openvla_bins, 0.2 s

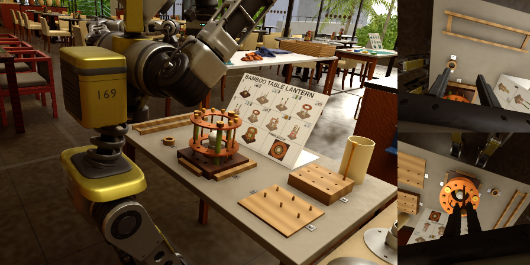R 16 -225 957, -5 92 39, -93 -18 31, 12. L -121 -209 1253, -6 92 38, 79 -19 59, 51. Base. Camera 1297, 7 -92 -38

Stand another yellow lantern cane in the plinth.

127 142 137 130 129 127 0 128 128 128 128 128 128 119 128 128 128
